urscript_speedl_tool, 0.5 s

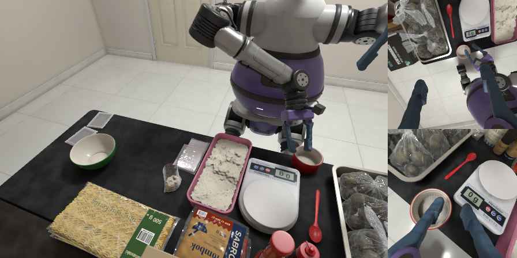R 324 512 469, 6 74 -66, -100 0 -10, 34. L 411 215 417, 0 100 0, -94 0 35, 100. Camera 597, -2 67 74, 100 3 0

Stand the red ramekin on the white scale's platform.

speedl(in_tool([-0.037, -0.002, 0.049, 0.00, 0.00, 0.00]), a=5) # right
rq_move(169) # right
speedl(in_tool([0.000, 0.000, 0.000, 0.00, 0.00, 0.00]), a=5) # left
rq_move(0) # left
